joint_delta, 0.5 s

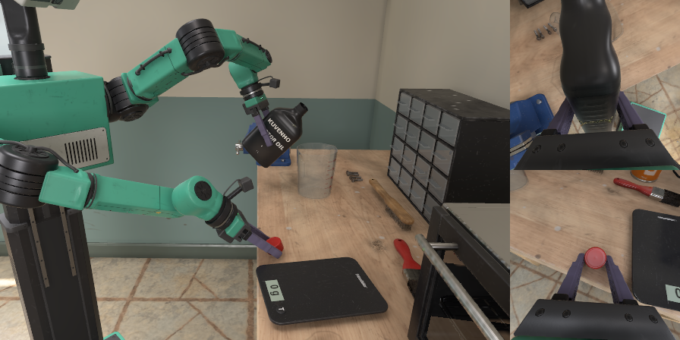R joints 78 -15 -114 64 51 -24 -131, 485 309 14, 34 67 -66, 89 -46 0, 39. L joints 125 16 89 99 -96 -77 86, 226 584 158, 40 18 -90, 41 -91 0, 57. Torso joints 766. Camera 987 -247 491, -66 66 -36, 70 71 1

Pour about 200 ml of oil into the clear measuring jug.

R501503498502503501498515 L500496498500499498503490
